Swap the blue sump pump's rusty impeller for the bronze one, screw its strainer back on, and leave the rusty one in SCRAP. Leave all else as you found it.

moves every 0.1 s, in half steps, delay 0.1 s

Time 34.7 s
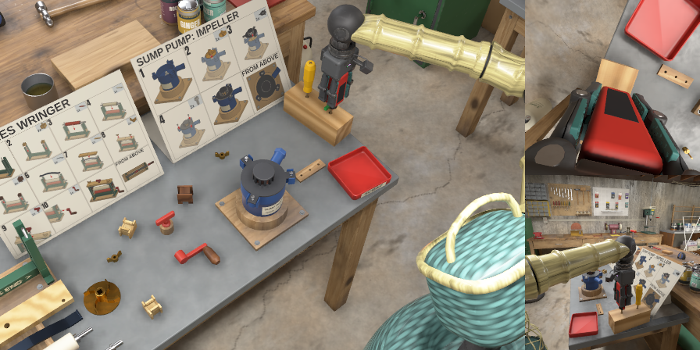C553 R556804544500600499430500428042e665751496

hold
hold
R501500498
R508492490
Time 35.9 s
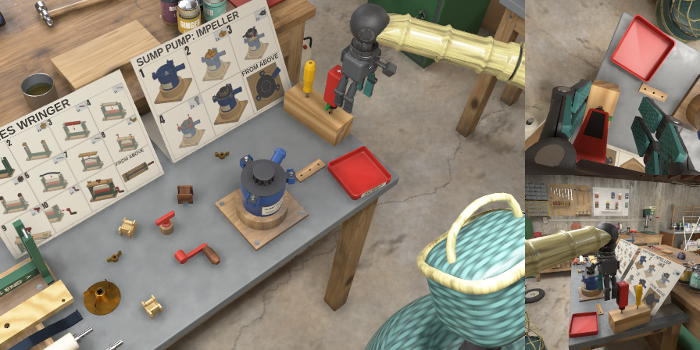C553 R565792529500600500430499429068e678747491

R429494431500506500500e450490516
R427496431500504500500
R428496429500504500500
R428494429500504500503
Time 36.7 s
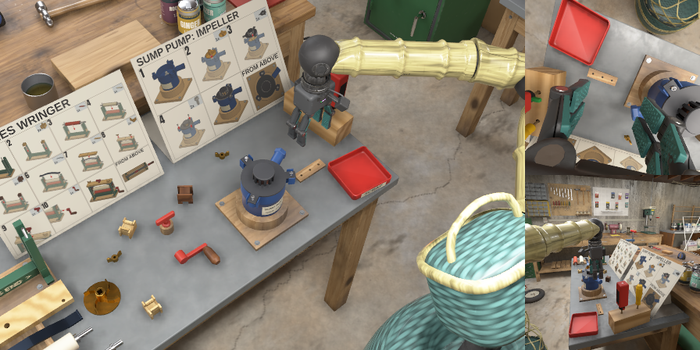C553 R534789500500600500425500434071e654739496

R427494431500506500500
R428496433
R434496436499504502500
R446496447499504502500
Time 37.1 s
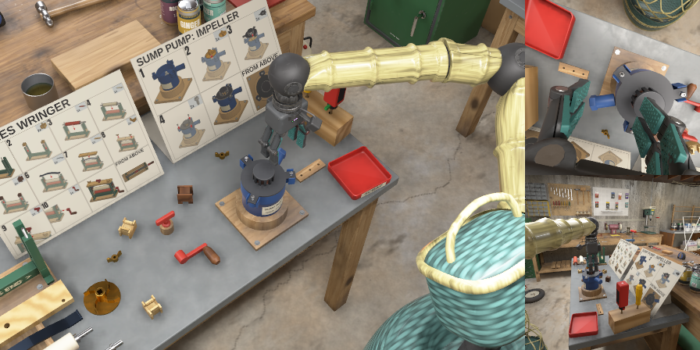C553 R519788485501600500423500436071e637735497

R460496462
R477498477
R493500491500500500500
hold
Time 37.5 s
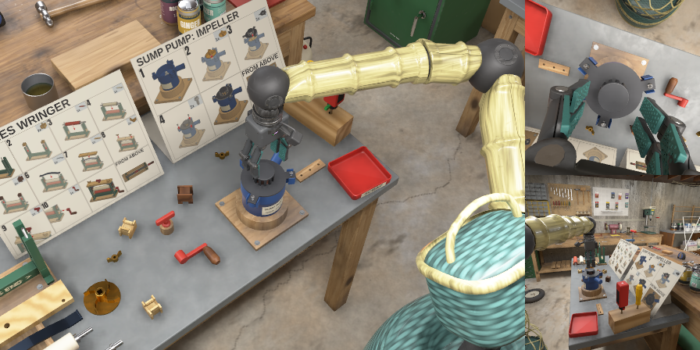C553 R509787476500600500422500438071e627732496

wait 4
R500500500
hold
hold
R499518502500502500496
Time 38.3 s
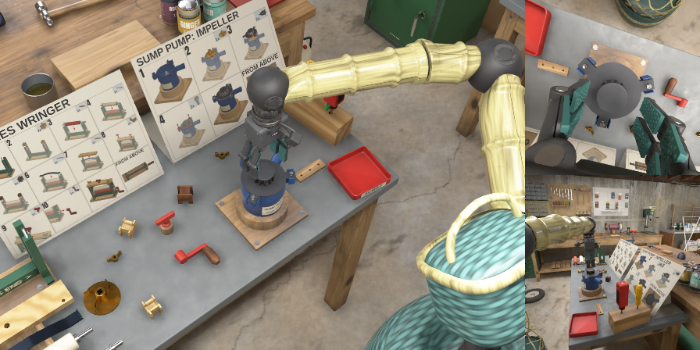C553 R509788476500600500422500438071e627732496

R499536502500502500490
R499544502
R500542500502500501496
R501534498
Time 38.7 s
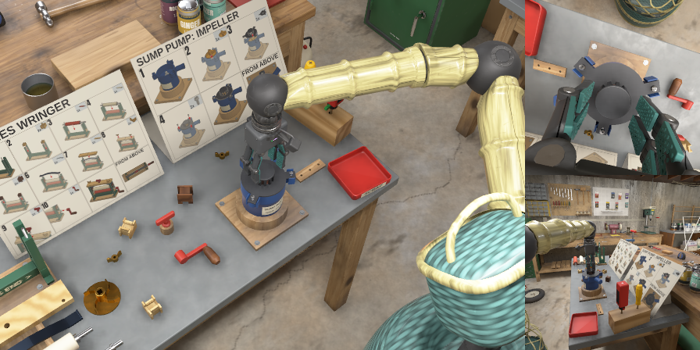C553 R509794476500600500421500438061e627735497

R501526498e502518505
R500516500
hold
hold
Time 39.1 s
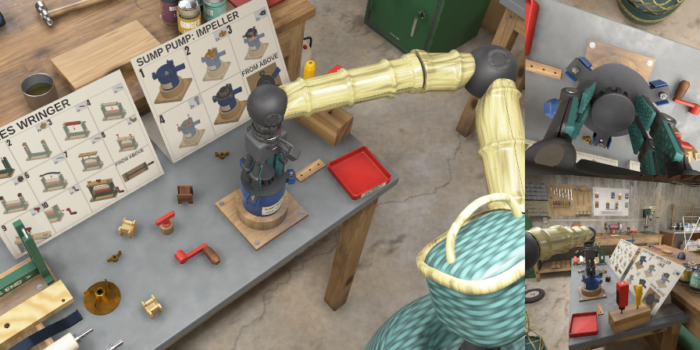C553 R509800476500600500421500438057e627738498

R499498497500500500496
hold
R500500500500500500488
hold
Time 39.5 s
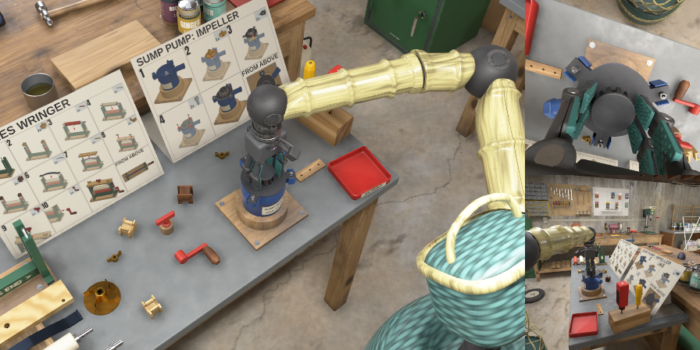C553 R509800476500600500421500438053e627738498

hold
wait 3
R500488500500500500490
R500474500
R500452500
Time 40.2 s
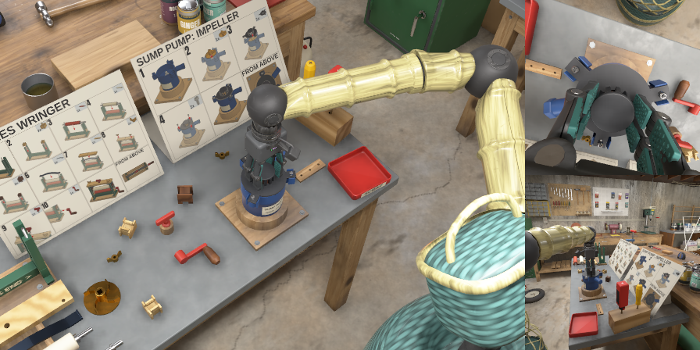C553 R509799476500600500421500438049e627738498

R499440502
R499448517500502500500
R499466539500504500500
R498488566498506499500
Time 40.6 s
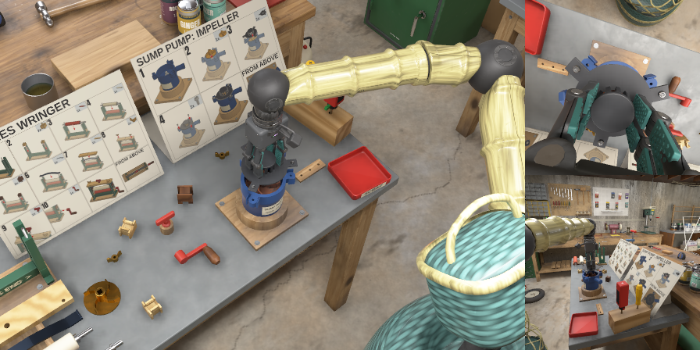C553 R509788478500600501421500439049e628733497

R499504591500510500500
R498510603502510501500e506522507
R499510606502510501500
R497510605502510501500
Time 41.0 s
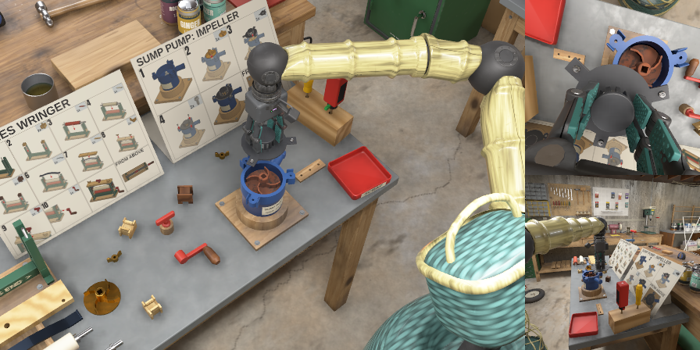C553 R509788496500600499417500444049e629735497

R497514605502512501500
R498524594502510501500
R499538580502508501500
R498566556503510499500
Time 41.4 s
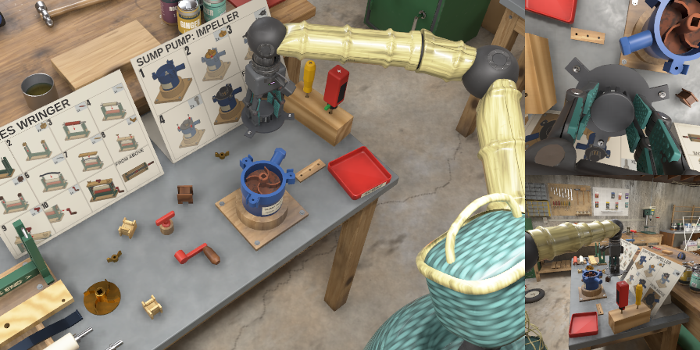C553 R509792518500600499413499450049e627739498

R499590534503510499500
R498602516502510501500
R499604508502510501500
R499602502502508501500e502554510
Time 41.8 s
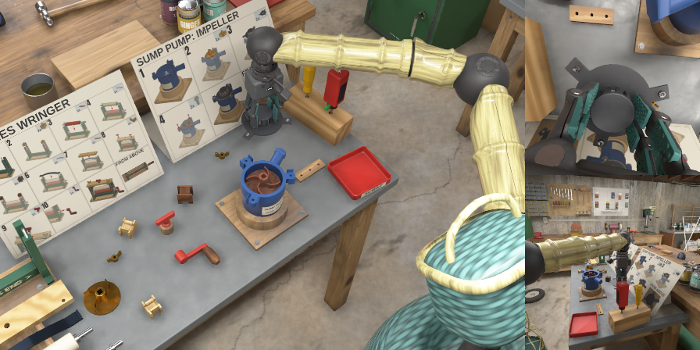C553 R509809527500600500410500457049e626747500

R499594502502506501500e499548508
R500572500e498536506
R498546499e497522503
R499528497
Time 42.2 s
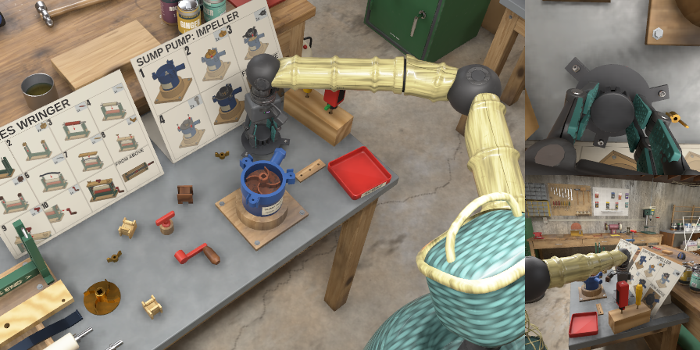C553 R509830528500600500408500461049e625757502

R501518498
R500508500
hold
hold
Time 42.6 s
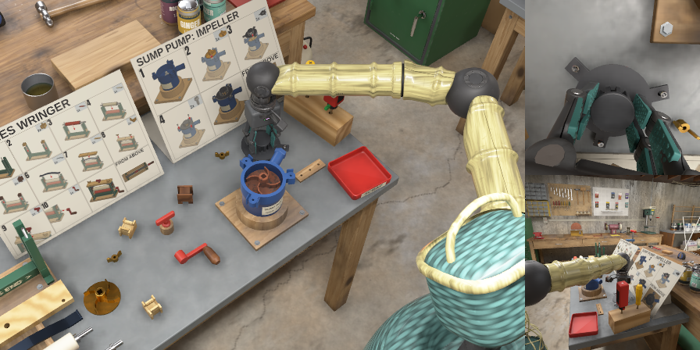C553 R509834528500600500408500461049e625759502

hold
hold
R501500498500500500519
hold
hold
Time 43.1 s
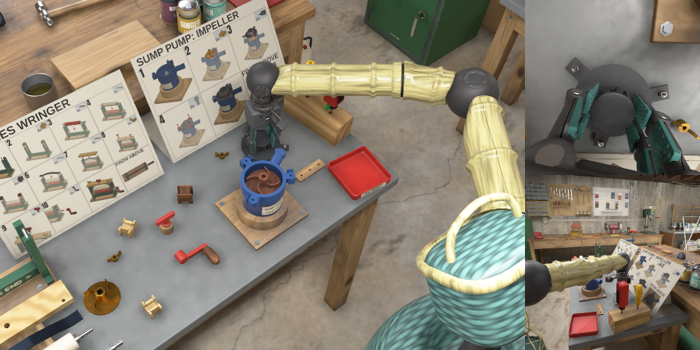C553 R509834528500600500408500461052e625759502

hold
R500494500
R500468500
R499438497500500500493
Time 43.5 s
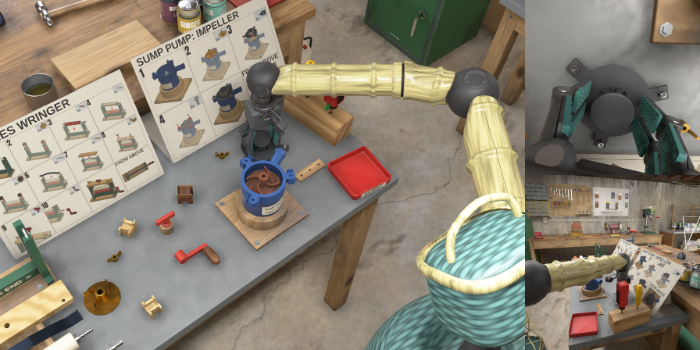C553 R509834528500600500408500461068e625758502

R498414488500496500500
R500402478500494500482
R500398470500490500500
R501400461498488499496
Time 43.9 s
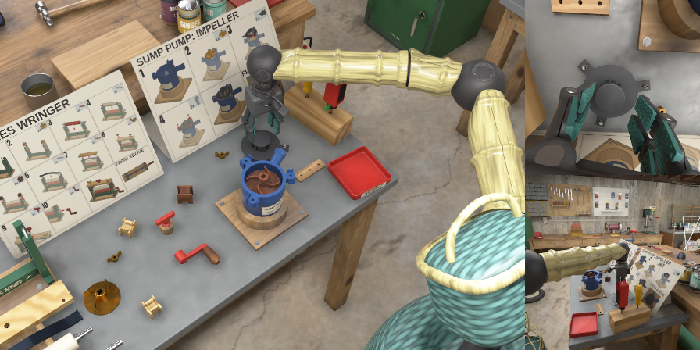C553 R509817526500600501409500459050e626750501

R501412451498488499500
R499426439498490499500e508468492
R501450420501490498500e507478494
R500468402500488500500
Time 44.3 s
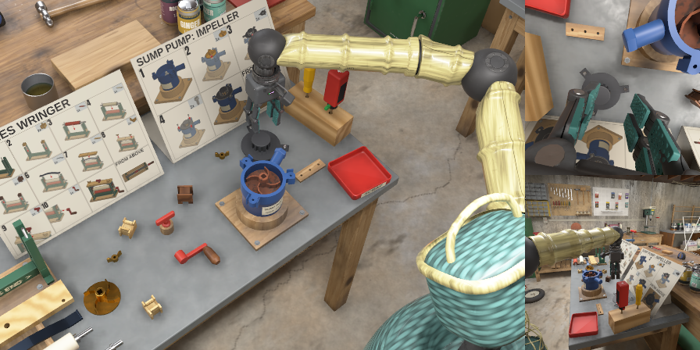C553 R509797515499600500413500451046e628741499

R501480394498488499500
R501486394498488499500
R500490396498488499500
R500490402498490499500
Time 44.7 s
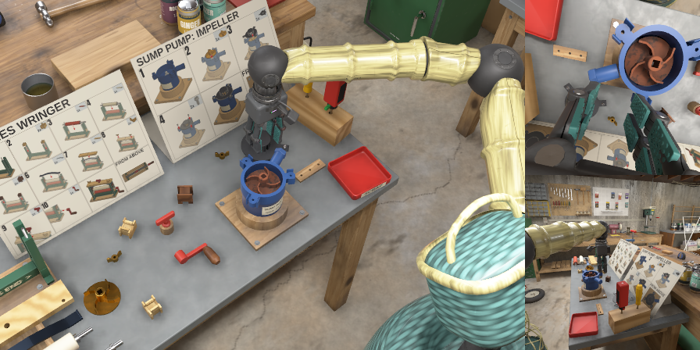C553 R509792494499600501417500444046e629736498

R499492424498492499500
R500494448498494499500
R499498476
R499500491
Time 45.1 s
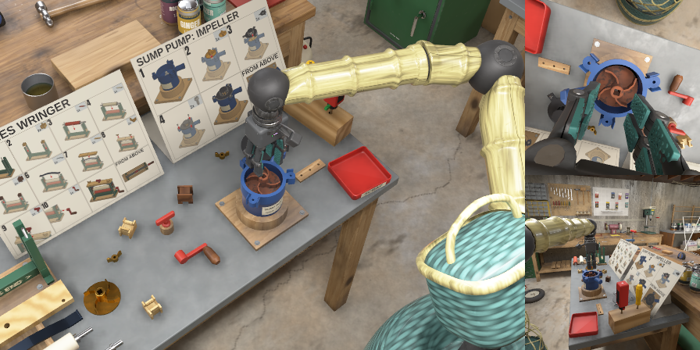C553 R509790477500600501421500439046e628733497

hold
hold
R498520499500500500496
R498538499498498499491
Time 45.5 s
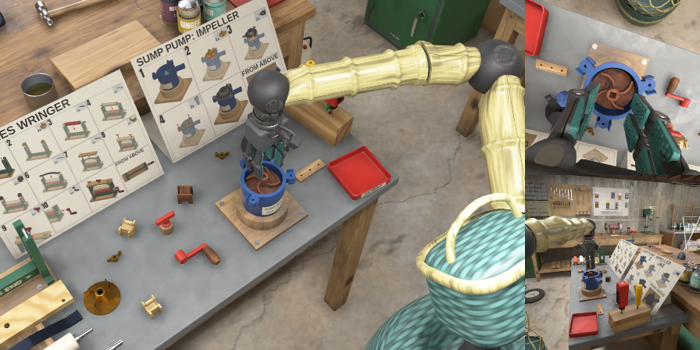C553 R509790476500600500421500439046e628733497

R498546499e496528509
R500544500500500500497e497526507
R501540498e498520506
R501530498
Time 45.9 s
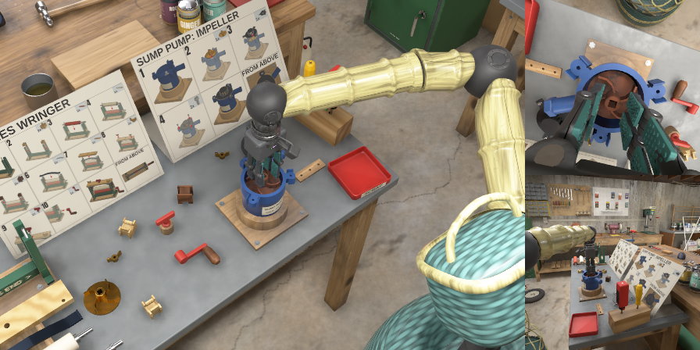C553 R509800476500600499422500438034e627738498

R498514499
R501504498
R501500498
R500500500500500500466
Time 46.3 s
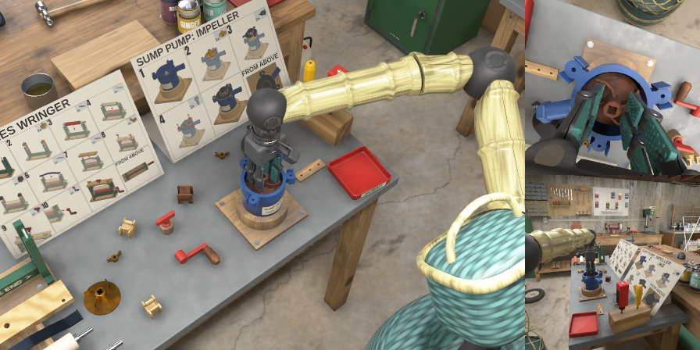C553 R509803476500600500422500438034e627740499

hold
hold
hold
hold
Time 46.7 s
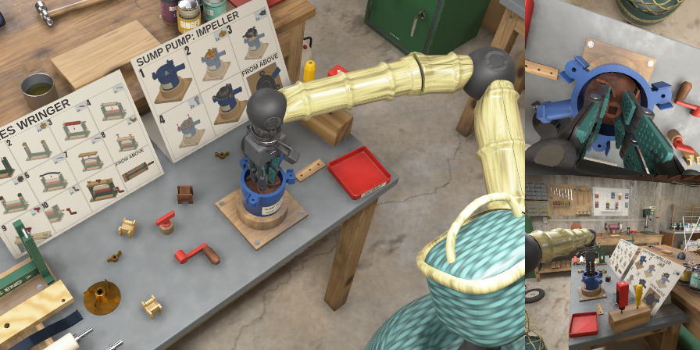C553 R509803476500600500421500438018e627740499

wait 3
R498484499
R498464499
R501440498
R503428499
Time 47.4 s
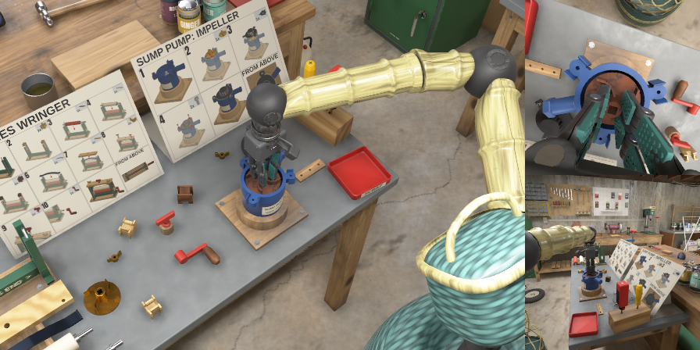C553 R509798476500600499422500438018e627738498

R513436505
R527456513
R553480524
R575498533e575516501
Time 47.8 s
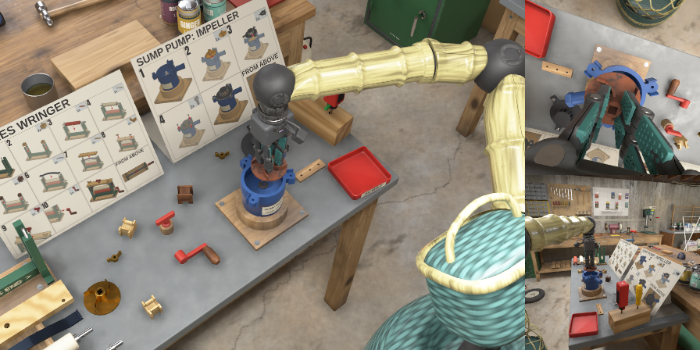C553 R514787478500600500422500438018e631732496

R586506538e589524500
R588508539e588522496
R588516539
R586524538
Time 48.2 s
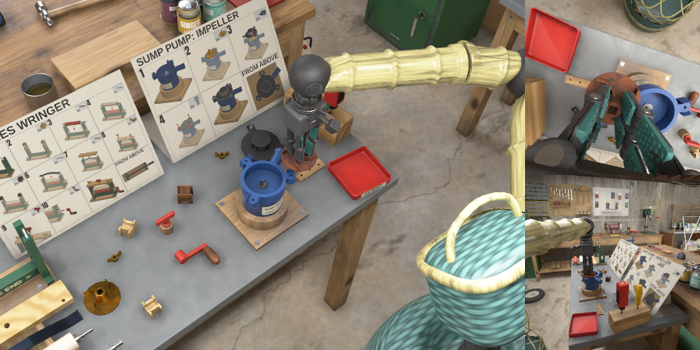C553 R532788486499600500422499438018e650736496

R582538536
R579550535
R572558530
R568560528
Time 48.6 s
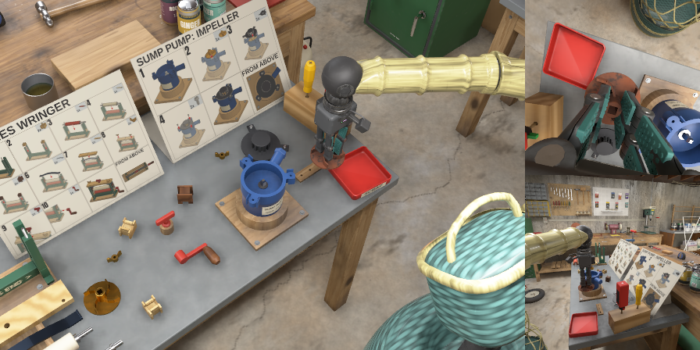C553 R550798494500600499422499438018e668743493

R568564528e565544484
R568562530e562546482
R564560529
R559554525
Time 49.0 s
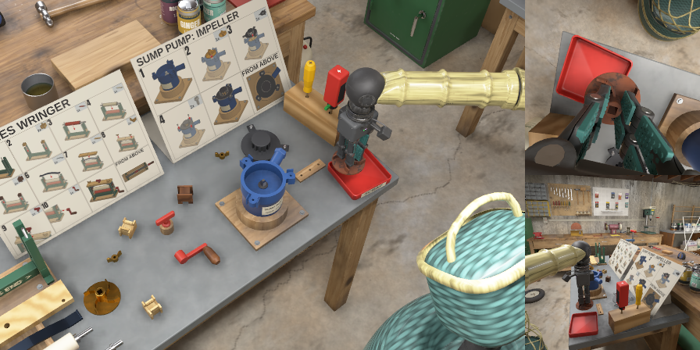C553 R565812501500600499422499438018e683753490

R544540518
R530526512
R513512505
hold
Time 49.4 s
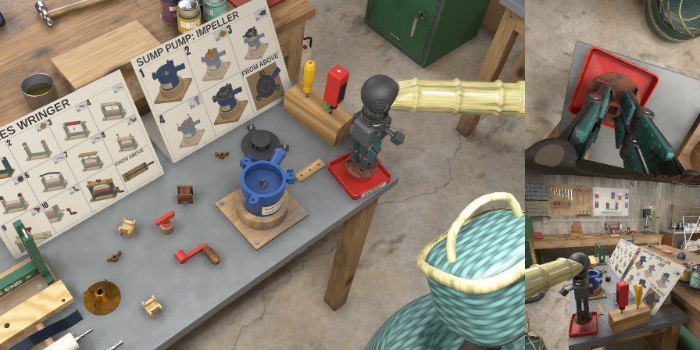C553 R574821504500600499421499438018e692758486

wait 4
R499496497
hold
R498496499
hold
hold
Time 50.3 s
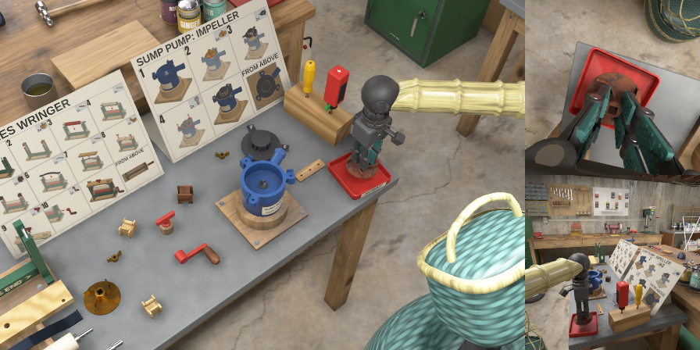C553 R574821504500600499421500438018e693758486

R498516499
R496536498
R496540500
R498532499
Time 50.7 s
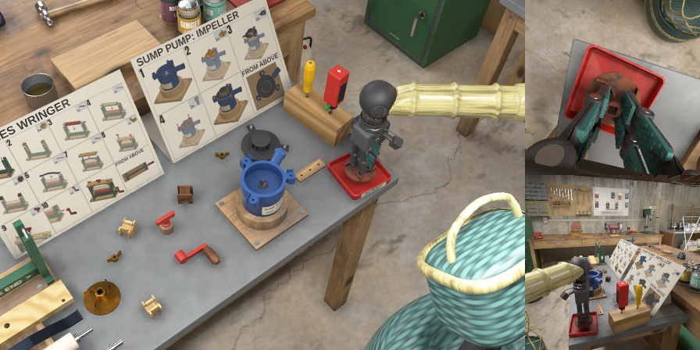C553 R574826504500600499422500438018e692759486

R501522498
R501514498
R498508499
hold
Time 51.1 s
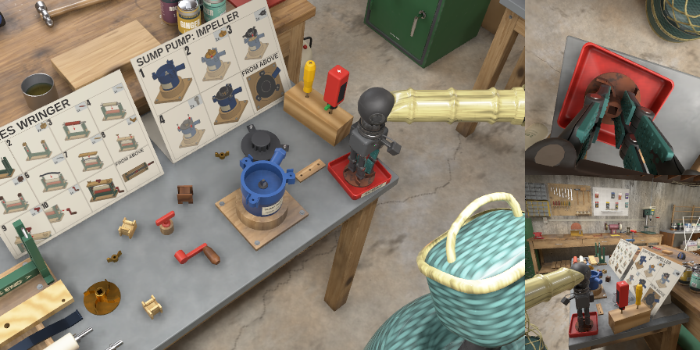C553 R574831504500600499421500438018e692760486

hold
hold
R499502497500500500524
hold
hold
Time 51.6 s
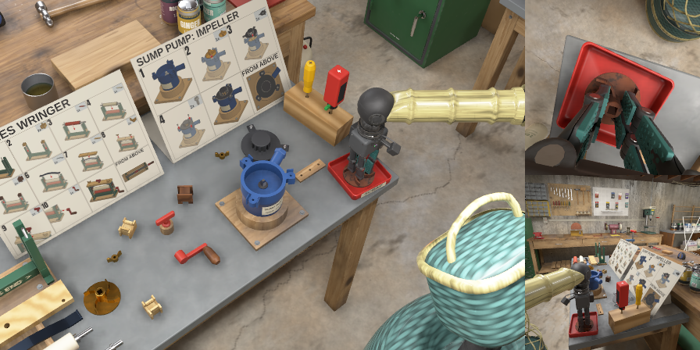C553 R574831504500600500422500438026e692760487

hold
R500484500
R500454500e503490497
R490430494e496482500
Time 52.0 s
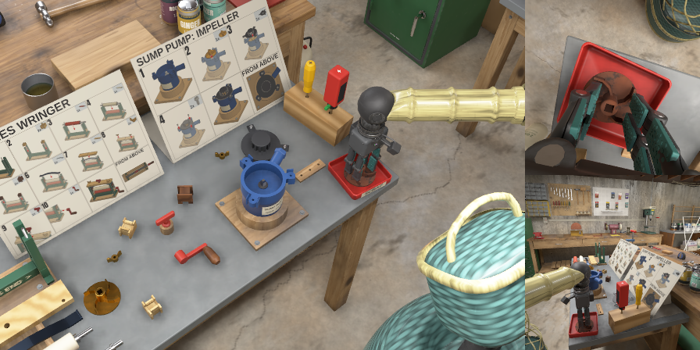C553 R574829504500600499422500438043e692760487

R473422482e477472508
R450426470501500498504e458466517
R432434461
R423438455500500500503
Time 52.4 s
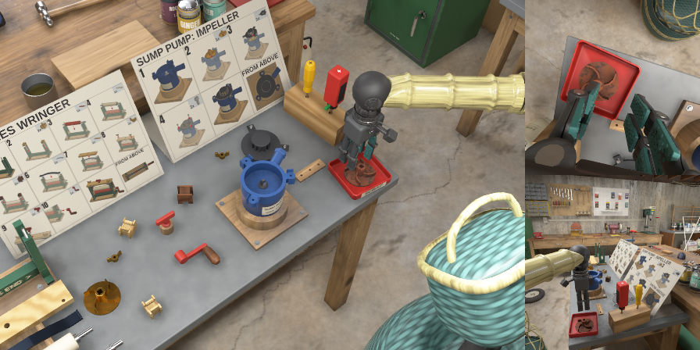C553 R566812500500600500421500438047e687754488

R422440454
R422444452498500499503
R419448451e416464519
R413460449500500500500e410470519
